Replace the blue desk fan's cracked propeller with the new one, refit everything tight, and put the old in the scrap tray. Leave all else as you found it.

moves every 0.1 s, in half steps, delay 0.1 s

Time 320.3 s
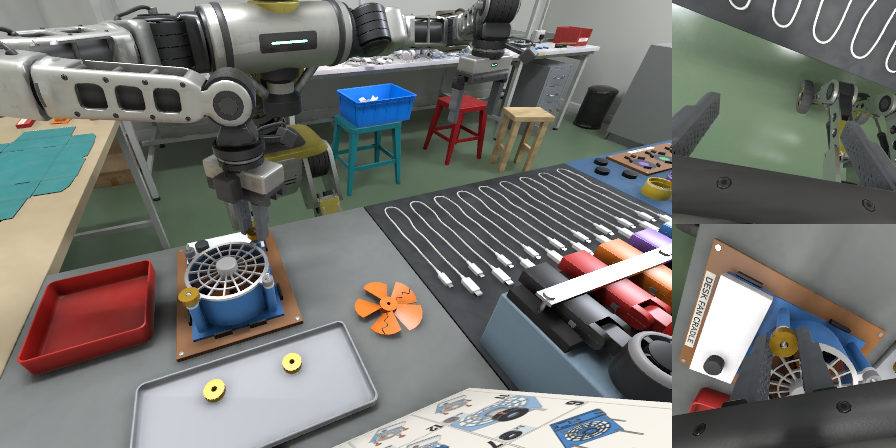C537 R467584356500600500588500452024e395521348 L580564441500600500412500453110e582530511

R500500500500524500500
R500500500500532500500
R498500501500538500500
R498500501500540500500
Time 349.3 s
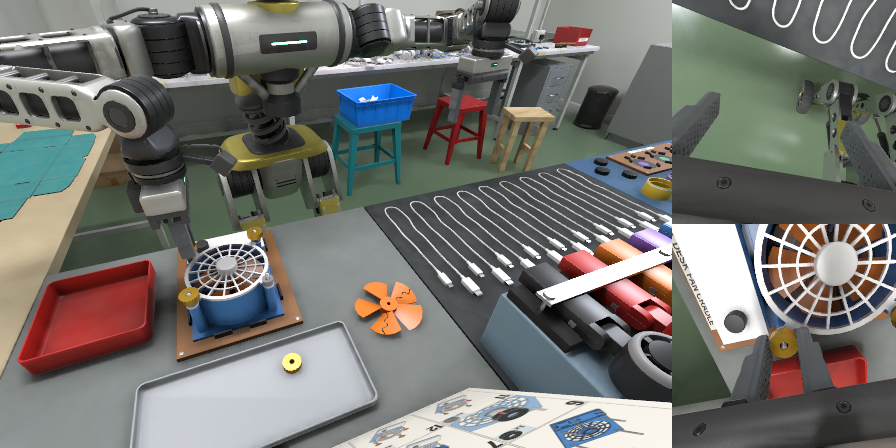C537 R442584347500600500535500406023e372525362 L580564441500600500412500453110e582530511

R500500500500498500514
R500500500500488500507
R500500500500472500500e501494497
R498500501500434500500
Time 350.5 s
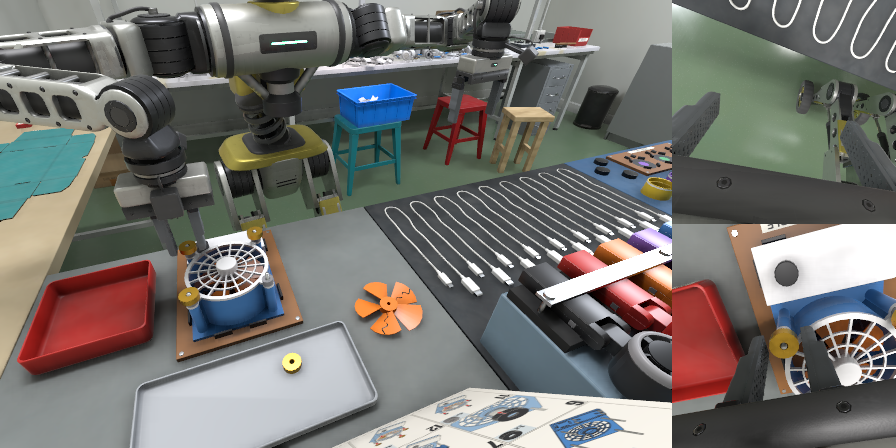C537 R442584347500600500589500546030e372524362 L580564441500600500412500453110e582529511

R500500500500378500500e501494497
R500500500500378500500
R500500500500378500500
R500500500500380500500
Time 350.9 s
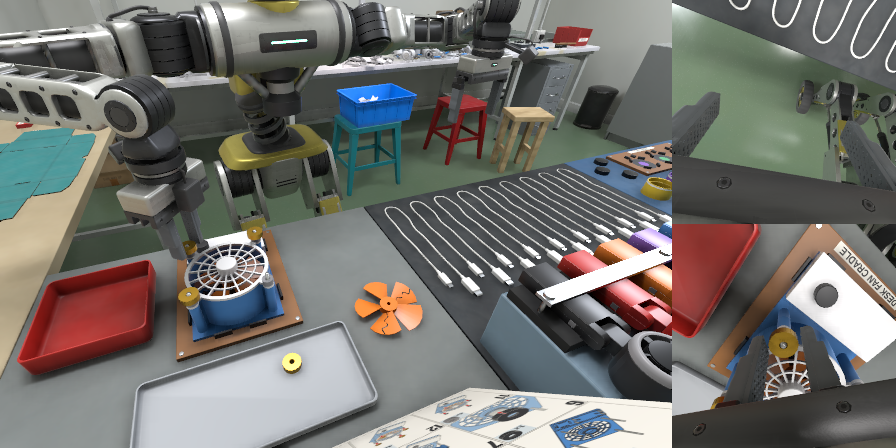C537 R442584347500600500519500598030e372524362 L580564441500600500412500453110e582529511

R500500500502380499500
R500500500502378499500
R500500500500378500500e499496498
R500500500500378500500
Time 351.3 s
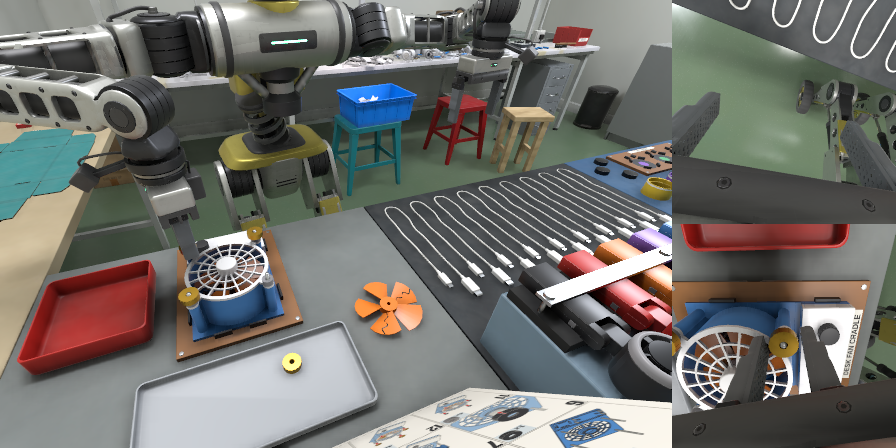C537 R442584347500600500436500576030e372525362 L580564441500600500412500453110e582529511

R500500500500378500500
R500500500502378499500
R500500500502380499500
R500500500500380500500e502494499 Le502500499
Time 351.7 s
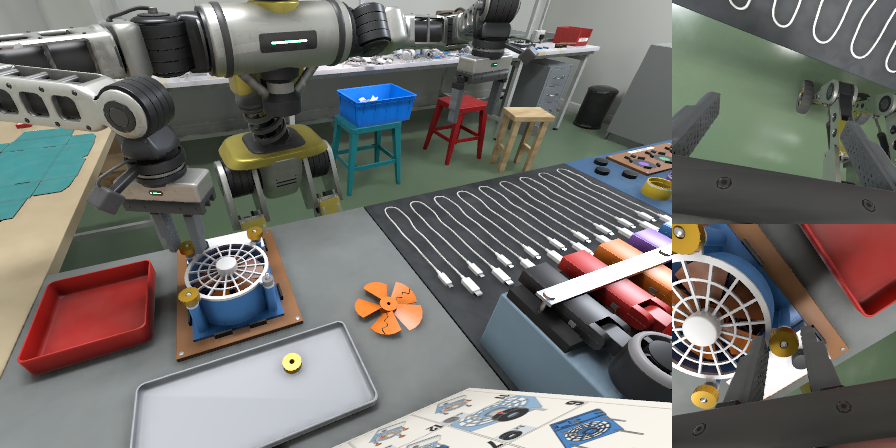C537 R442584347500600500400500497030e372524362 L580564441500600500412500453110e582529511

R500500500500378500500
R500498500500378500500
R500500500500386500500
R500500500500428500500
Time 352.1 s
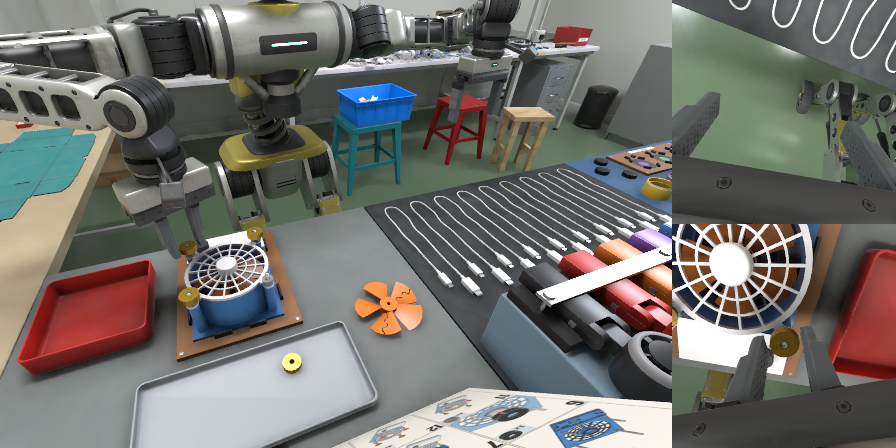C537 R442584347500600500439500421030e372524362 L580564441500600500412500453110e582529511

hold
R500500500500496500500
hold
hold
R500500500500512500469
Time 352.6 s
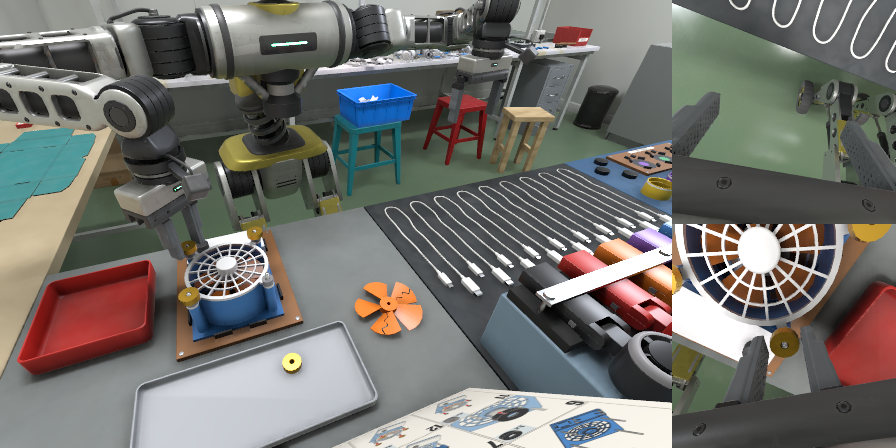C537 R442584347500600500458500409030e372524362 L580564441500600500412500453110e582529511

R500500500500530500500
R500500500500564500500
R498500501500596500500e501496497
R498500501500614500500 Le500506496
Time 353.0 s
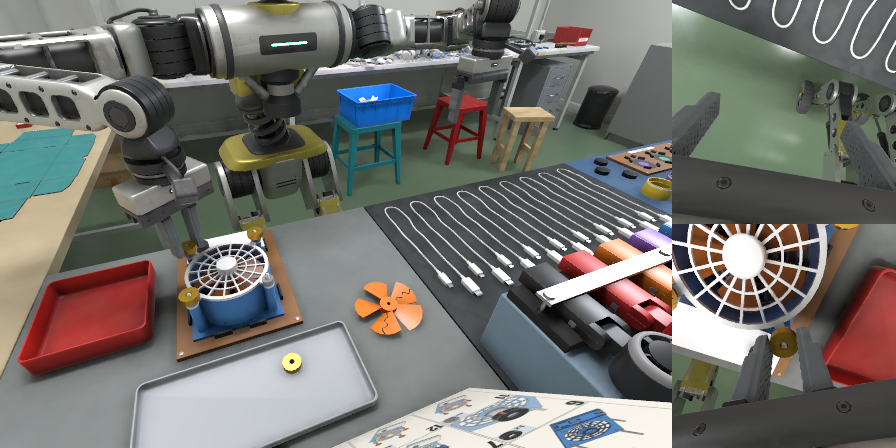C537 R442584347500600500437500422023e372524362 L580564441500600500412500453110e582529511

R500500500500618500500
R500500500501618502500
R500500500501616502500e501496497
R500500500498616501500
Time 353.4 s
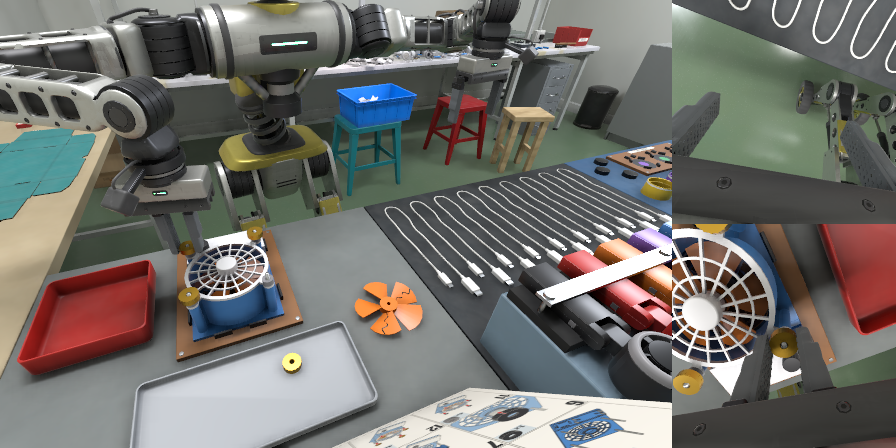C537 R442584347500600500400500507023e372524362 L580564441500600500412500453110e582530511

R500500500498616501500
R500500500500618500500
R500500500500618500500
R500500500500616500500e501496497
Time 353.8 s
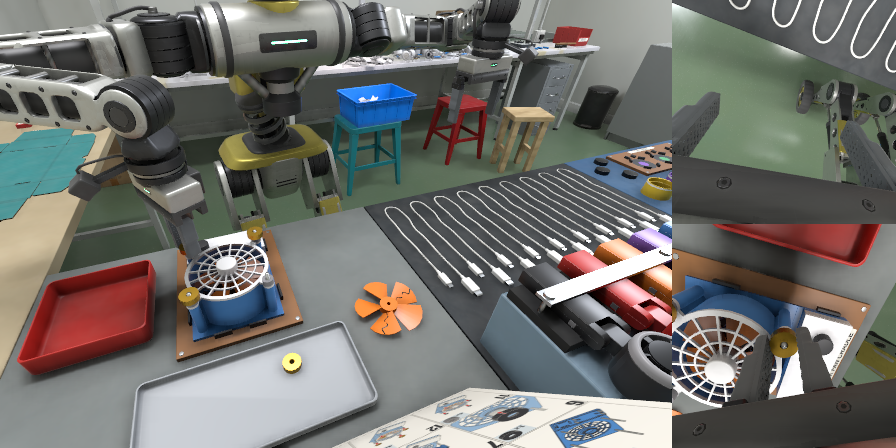C537 R442584347500600500440500580023e372525362 L580564441500600500412500453110e582530511

R500500500500616500500
R500500500498618501500
R500500500498618501500
R500500500500616500500
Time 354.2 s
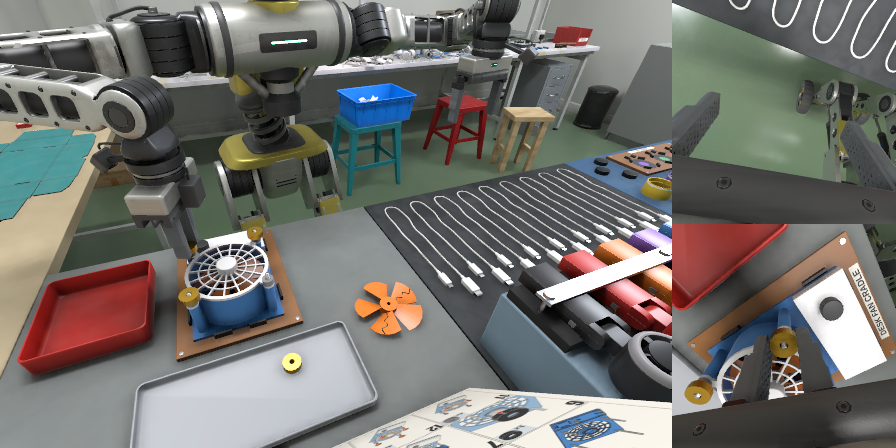C537 R442584347500600500511500599023e372524362 L580564441500600500412500453110e582530511

R500500500500616500500e501496497
R500500500500618500500
R500500500498614501500
R500500500498600501500
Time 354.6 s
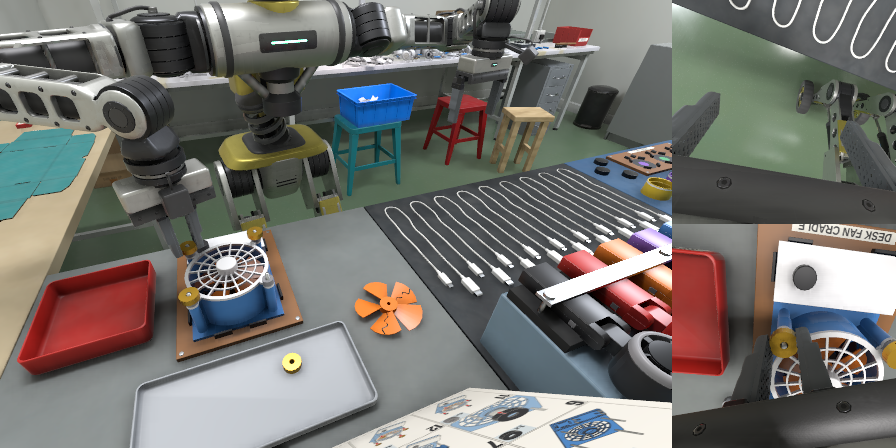C537 R442584347500600500582500557022e372524362 L580564441500600500412500453110e582530511

R500500500500586500500
R500500500500580500500
R500500500500580500500
R498500501501578502500e501496497
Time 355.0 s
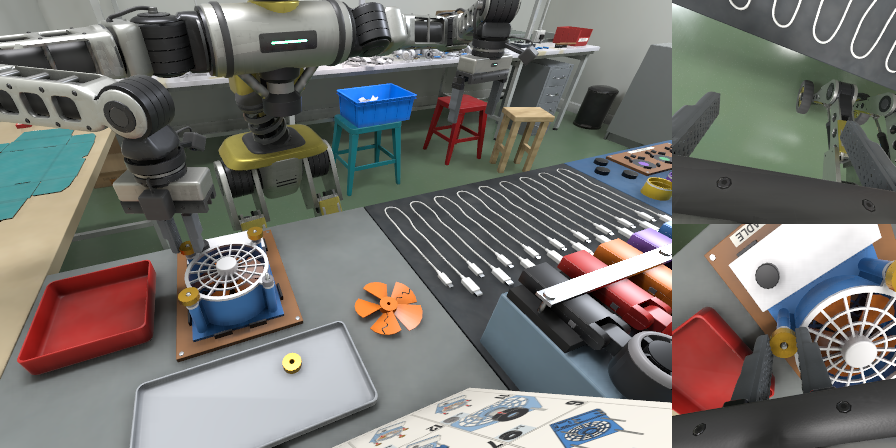C537 R442584347500600500600500495022e372525362 L580564441500600500412500453110e582530511

R497500499501578502500
R499500498500580500500
R498500501500574500500
R498500501500548500500
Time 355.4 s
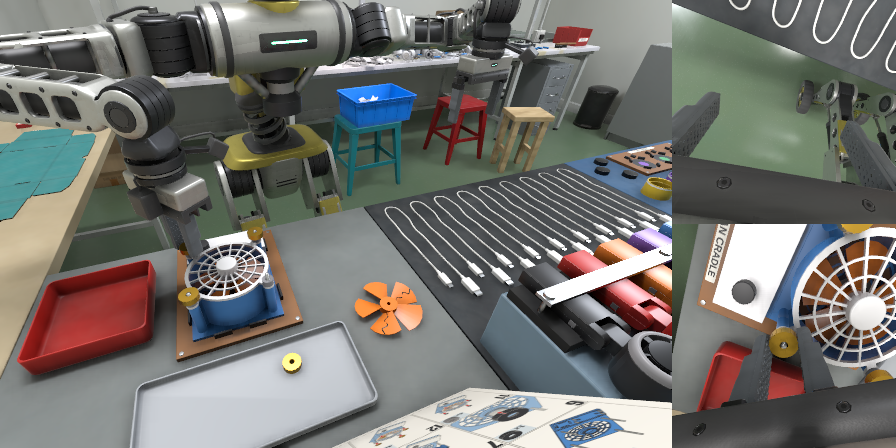C537 R442584347500600500578500437024e372525362 L580564441500600500412500453110e582530511

hold
hold
hold
R500500500501512502500
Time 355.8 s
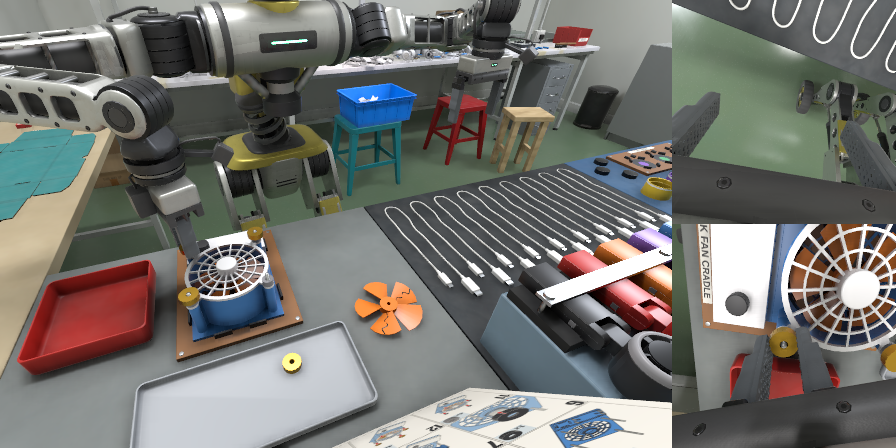C537 R442584347501600500568500426023e372525362 L580564441500600500412500453110e582530511

R500500500501524502500
R500500500500532500500
R500500500498536501500
R500500500498540501500
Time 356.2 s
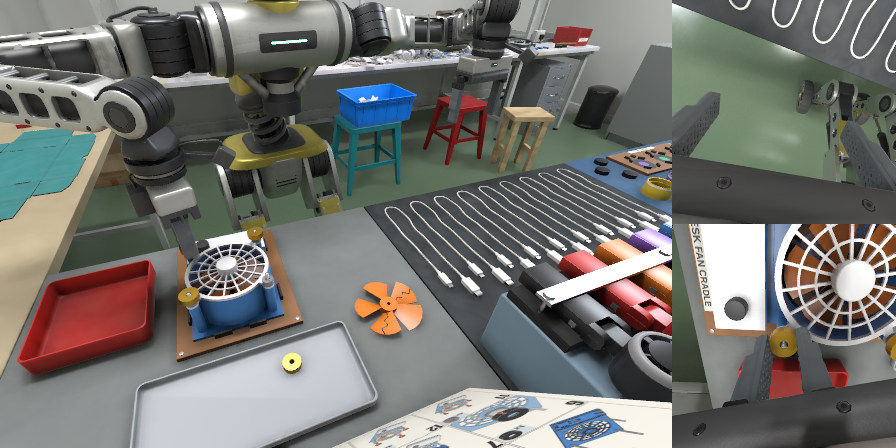C537 R442584347500600500557500418022e372525362 L580564441500600500412500453110e582530511

R500500500500540500500
R500500500500526500500
hold
hold
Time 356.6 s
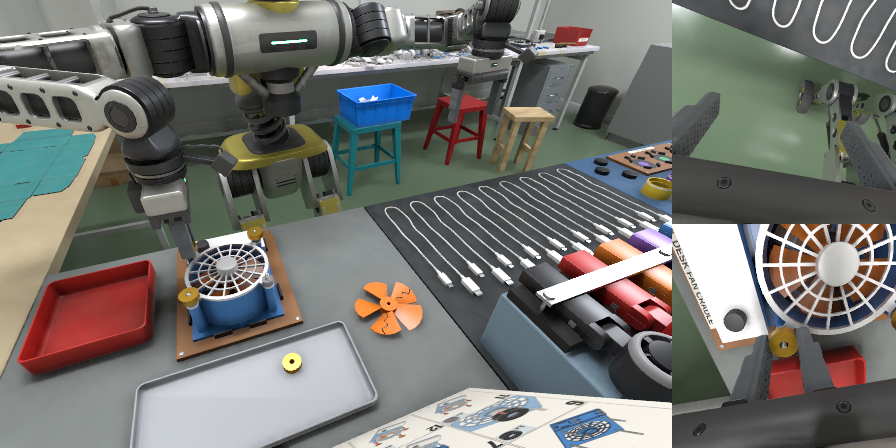C537 R442584347500600500536500407023e372525362 L580564441500600500412500453110e582530511

R500500500500502500515
R500500500500502500512
hold
hold
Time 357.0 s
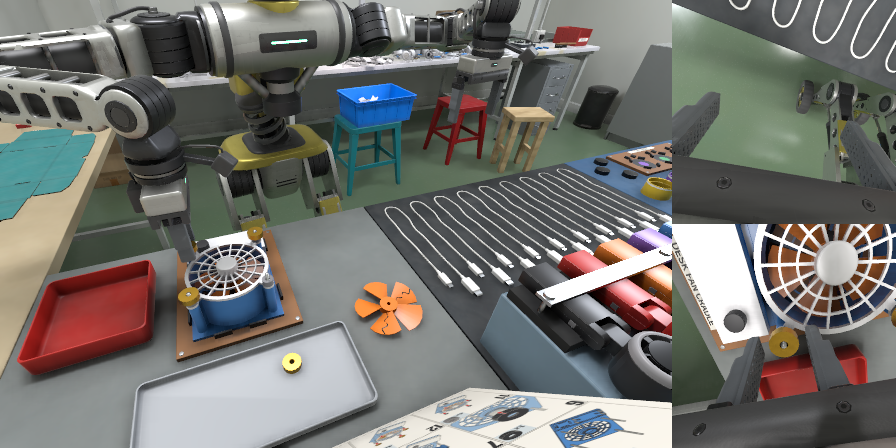C537 R442584347500600500535500406036e372525362 L580564441500600500412500453110e582530511

R500496500500494500500
R504480498502464499500e502488499 Le501500502
R511464491502430499500e507484492
R533466470500412500500e532488474
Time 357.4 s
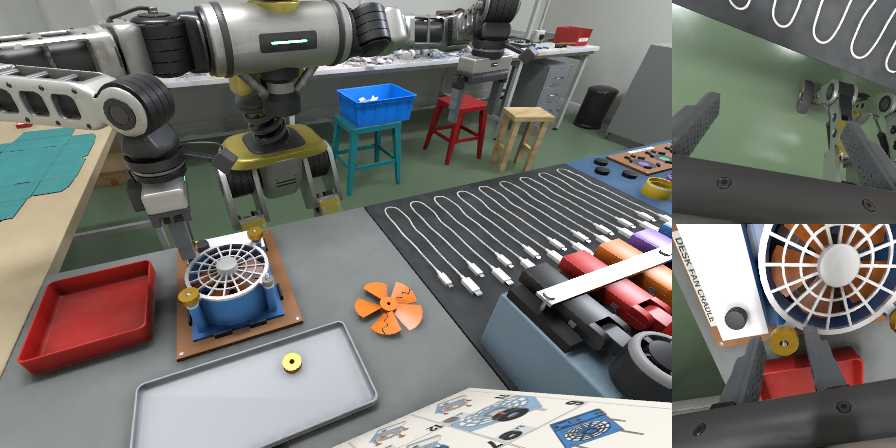C537 R443582347500600500545500410035e372524362 L580564441500600500412500453110e582529511

R558480449500410500500e557492457
R578492434500410500500e584492447
R586500428500410500500
R590506427500410500500
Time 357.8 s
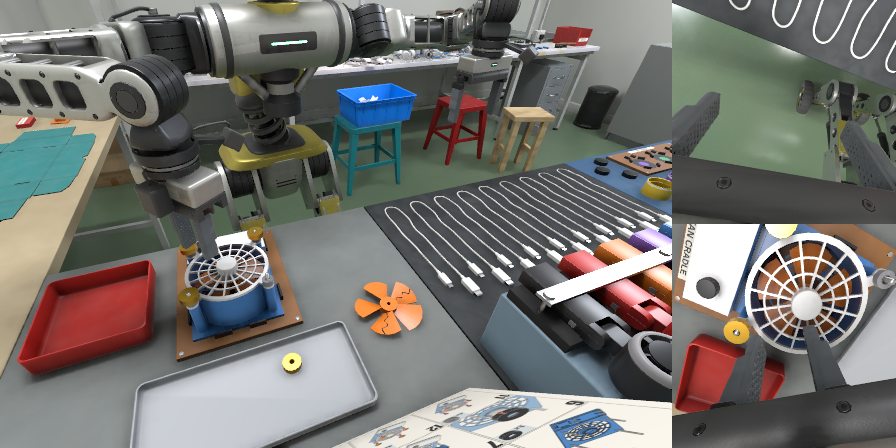C537 R456577335500600500593500464035e389522351 L580564441500600500412500453110e582530511

R589514425499410498500
R587524426499410498500
R582538430499410498500
R573556438499408498500
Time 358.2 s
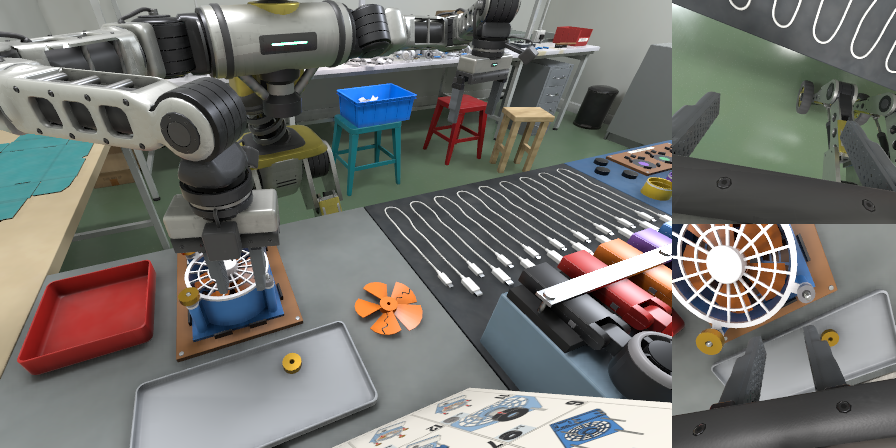C537 R472580321500600501598500521035e404523346 L580564441500600500412500453110e582530511

R560572449499408498500
R536570468499410498500
R515558484497416499500
R504534494497446499500
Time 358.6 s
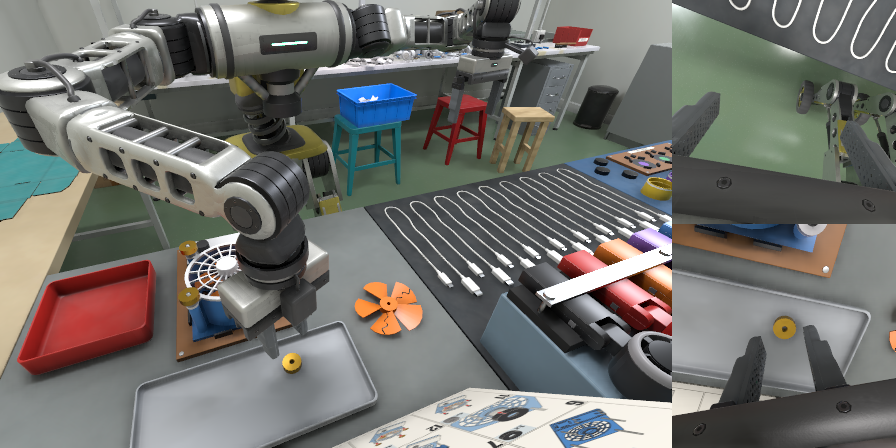C537 R485593311500600501563499577035e422530344 L580564441500600500412500453110e582530511

hold
hold
hold
R499510498
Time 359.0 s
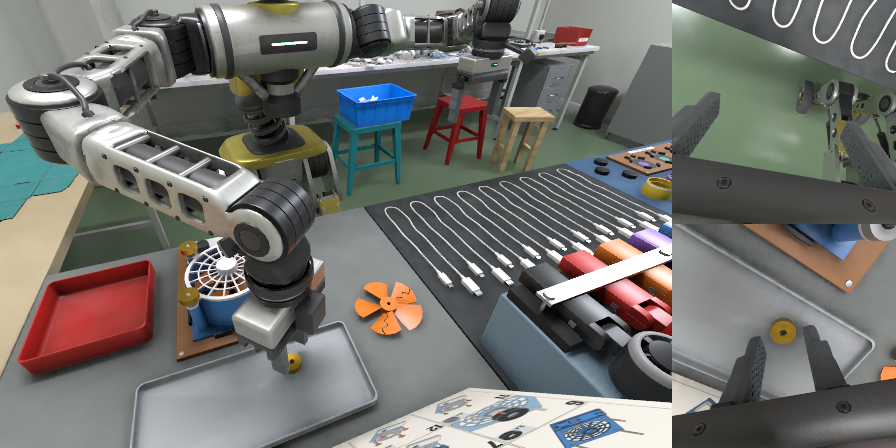C537 R485597310500600500543500590035e423532344 L580564441500600500412500453110e582530511

R499522498
R500530500
R500530500
R500520500
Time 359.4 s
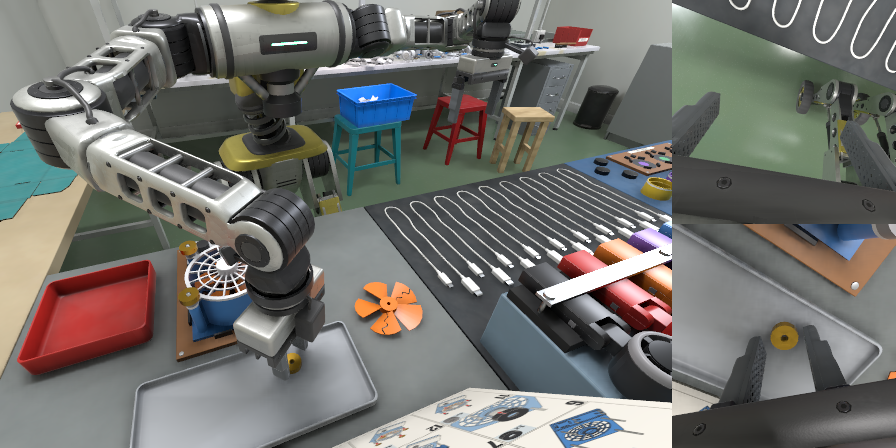C537 R485601310500600500544500590035e423533344 L580564441500600500412500453110e582530511

hold
hold
hold
R498500501500500500464
hold
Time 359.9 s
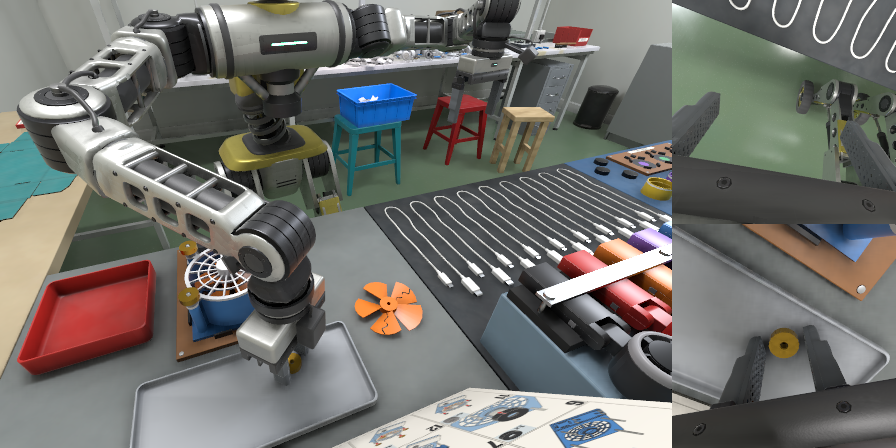C537 R485603310500600500544500590035e424535344 L580564441500600500412500453110e582530511

R500500500
hold
R500488500500492500500
R500466500500476500500
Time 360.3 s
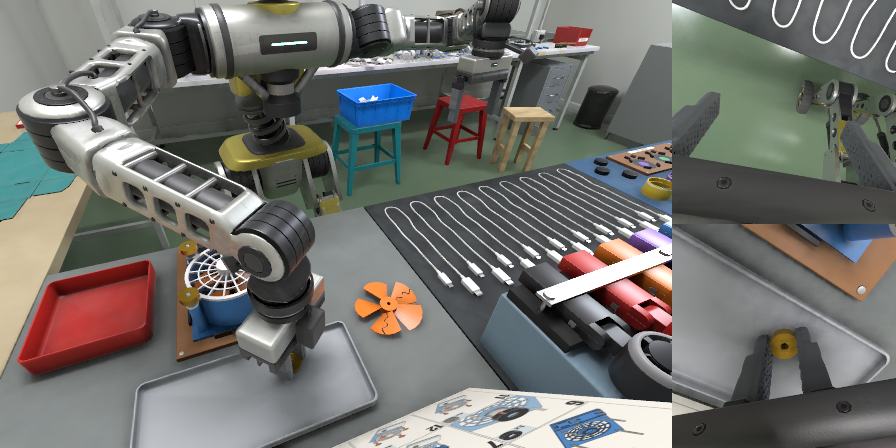C537 R485603310500600500543500590022e423535344 L580564441500600500412500453110e582530511

R500450500500446500500
R500444504502412499500
R497444508502392499500e486464498
R495444513500384500500
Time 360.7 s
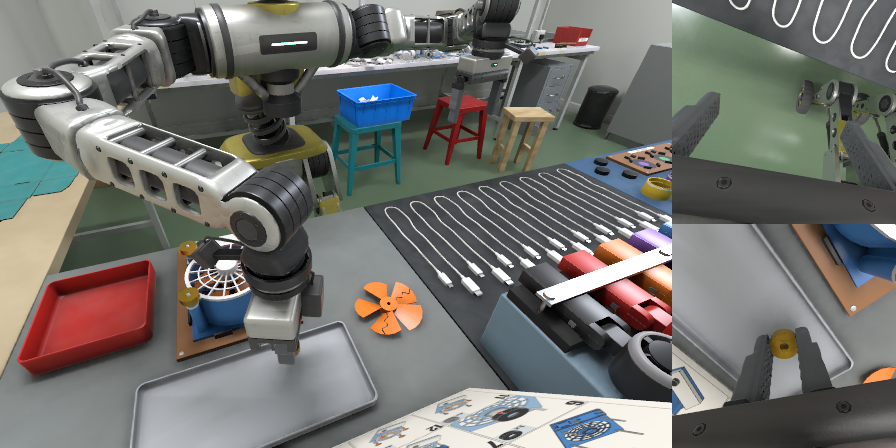C537 R485593310500600500496500600022e422530344 L580564441500600500412500453110e582530511

R490446522500384500500
R487450530502384499500
R482460537503382501500
R480470544500382500500
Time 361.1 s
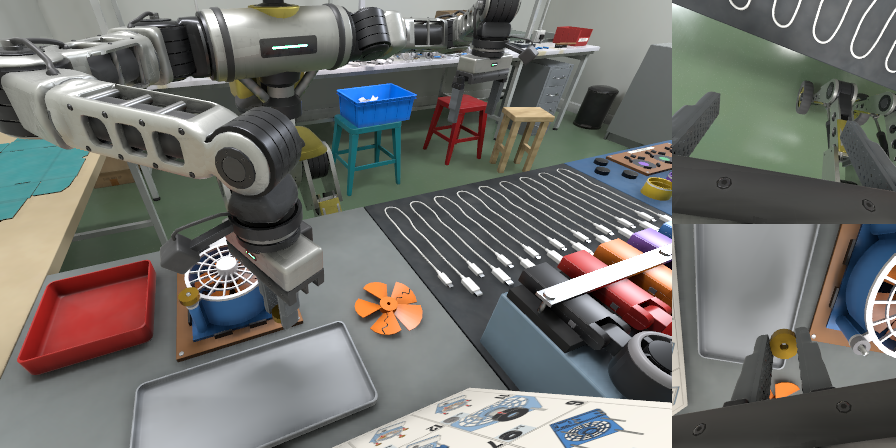C537 R483582316500600500422500562022e417524344 L580564441500600500412500453110e582531510

R478480549500384500500
R477488550503384501500
R479496547503382501500
R483504541500382500500e477496504
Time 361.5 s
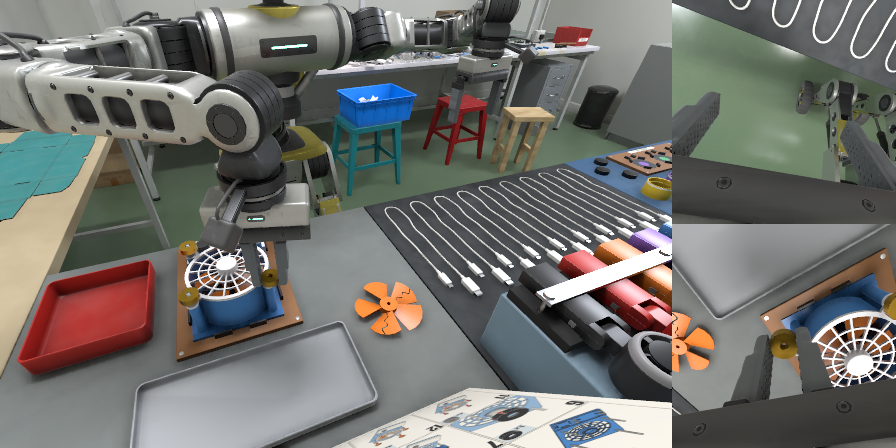C537 R478578326500600500402500480022e409523345 L580564441500600500412500453110e582531510

R487508530500384500500
R491510519502384499500
R495512509503408501500
R499504503500454500500
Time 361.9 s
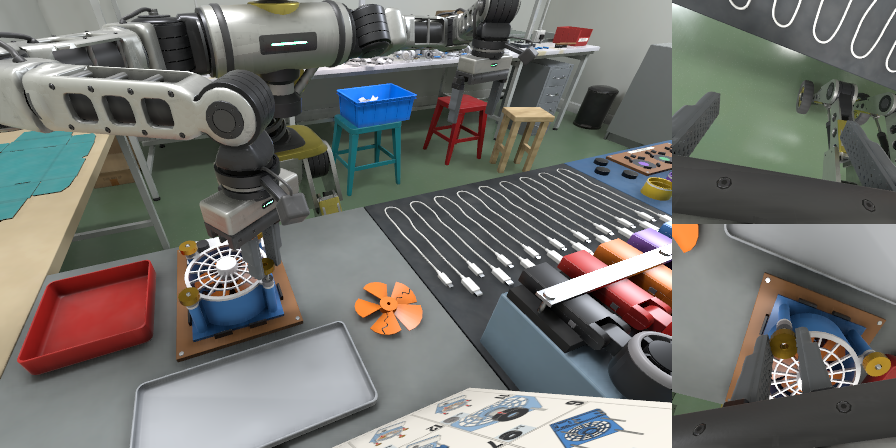C537 R476580332500600500455500411022e405523346 L580565441500600500412500453110e582530511

hold
hold
hold
R501504497
R501508497
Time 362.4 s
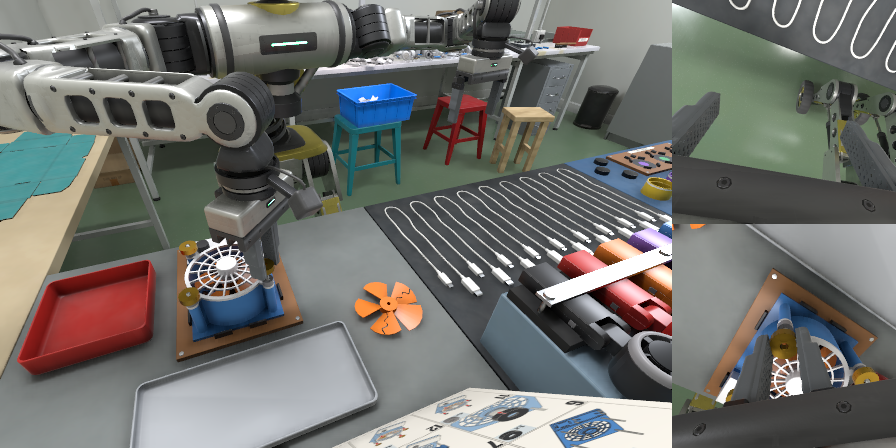C537 R476580332500600500460500408022e405523346 L580564441500600500412500453110e582530511

R502514499
R500518500500502500500
R500514500500512500500
R500508500500528500500
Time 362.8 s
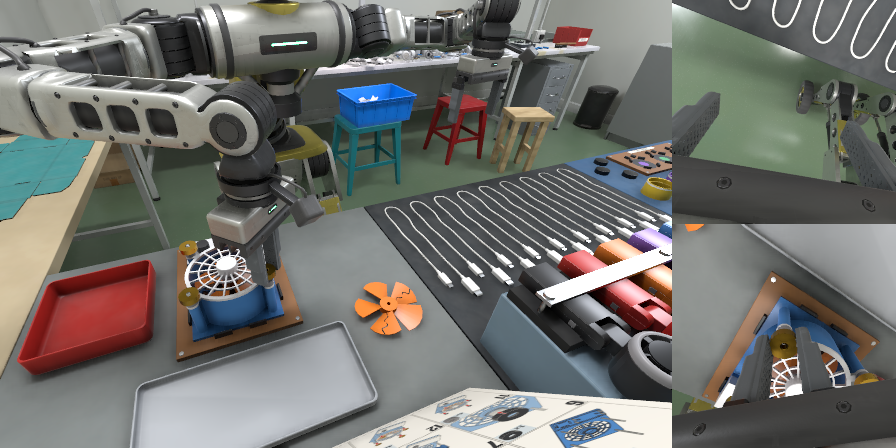C537 R476583332500600500459500409022e405524345 L580564441500600500412500453110e582530511

R498504501500564500500
R498502501500600500500
R498502501501618502500e502496499
R498502501501622502500
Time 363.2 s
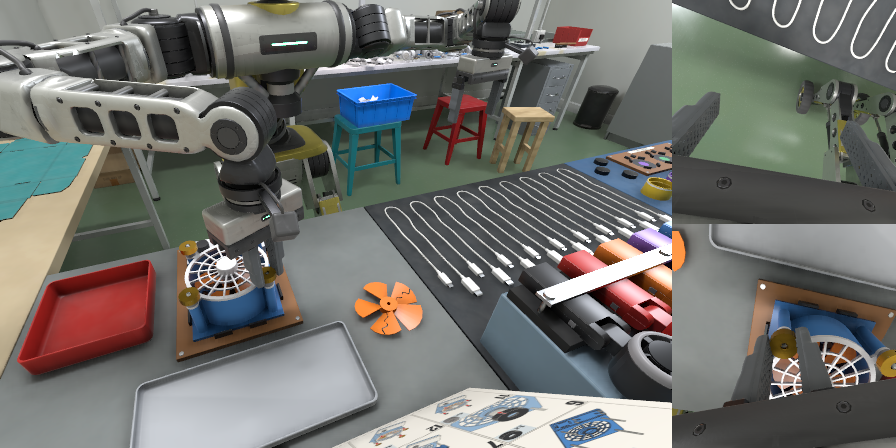C537 R476583331500600500424500435022e405525345 L580564441500600500412500453110e582530511

R498502501500622500500
R498502501500622500500
R498502501501622502500
R498502501501622502500
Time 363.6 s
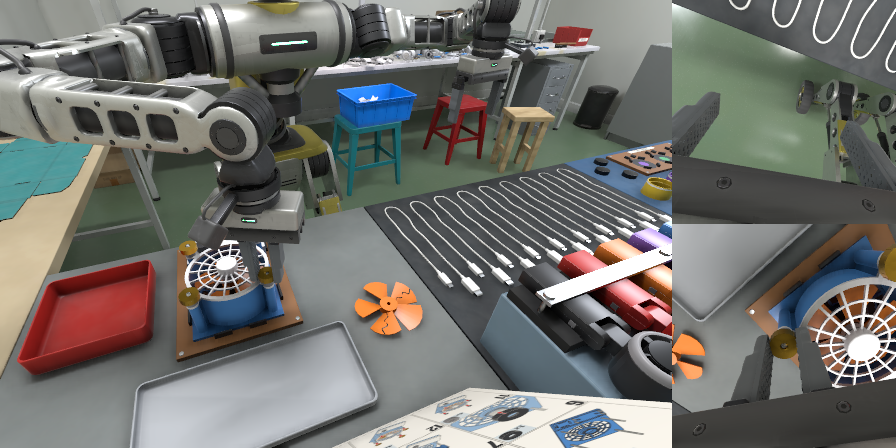C537 R476583331500600500402500519022e405525345 L580564441500600500412500453110e582529511

R498502501500622500500e502496499
R498502501498622501500
R498502501501622502500
R498502501501622502500
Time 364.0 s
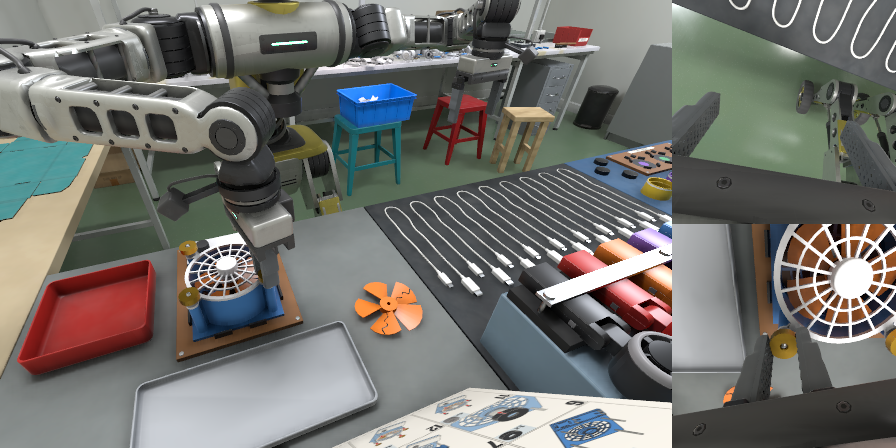C537 R476583331500600500454500589022e405525345 L580564441500600500412500453110e582529511

R498502501500622500500
R498502501500620500500
R498502501501620502500e502496499
R498502501501622502500
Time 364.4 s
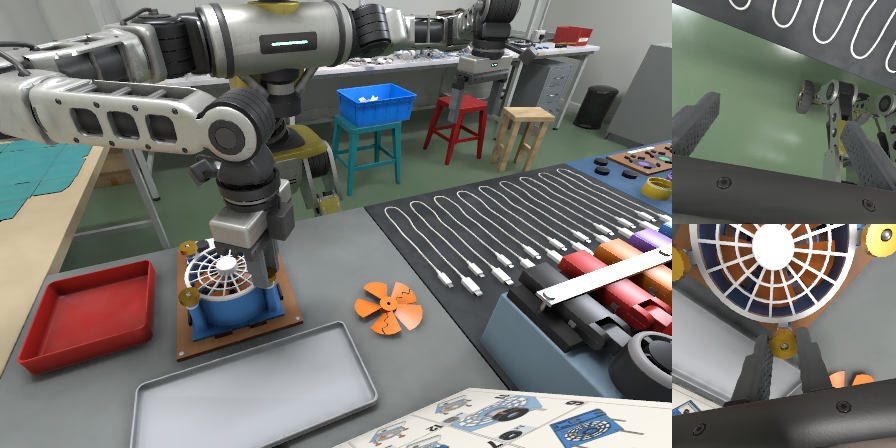C537 R476583332501600500540500591022e404526346 L580564441500600500412500453110e582529511

R498502501501622502500
R498502501501622502500
R498502501501622502500
R500502500501622502500
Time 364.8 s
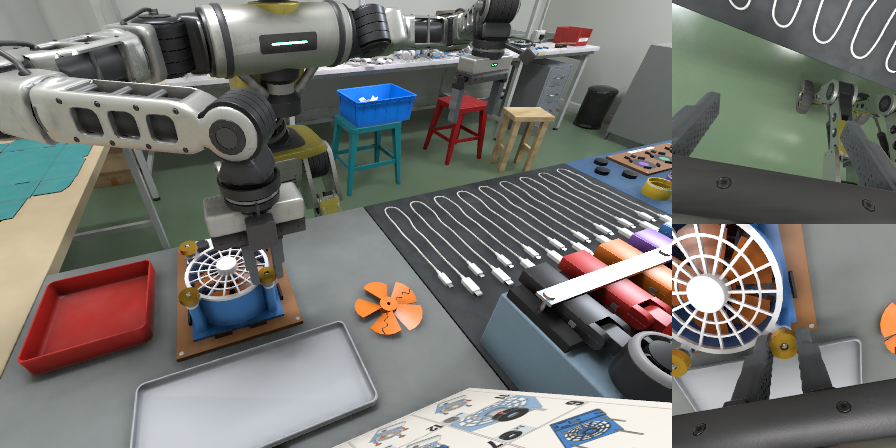C537 R476584332501600500597499526022e405525346 L580564441500600500412500453110e582529511

R500502500501622502500e502496499
R498502501501622502500
R498502501501622502500
R498502501501614502500
